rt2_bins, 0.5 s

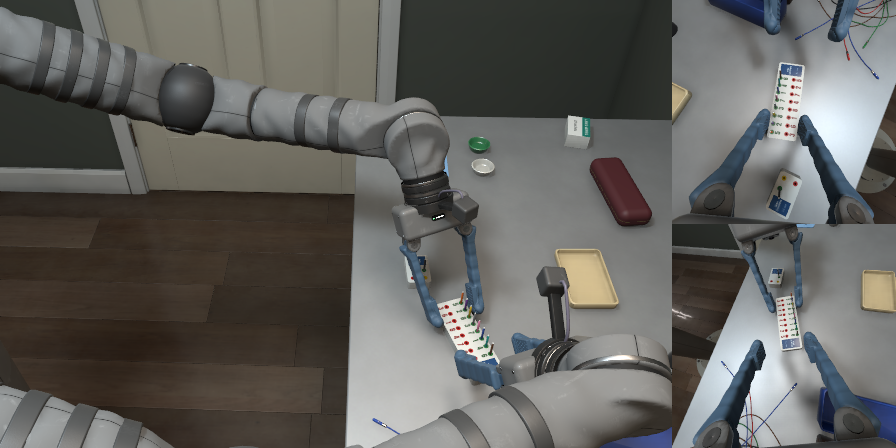R 673 -155 84, -7 67 -74, 99 10 0, 62. L 672 -33 29, 13 -55 -83, -99 -9 -9, 44. Camera 387 -575 779, 15 70 -70, 98 -22 -1

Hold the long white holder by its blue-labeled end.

0 126 144 93 128 128 127 127 127 127 126 128 128 128 184
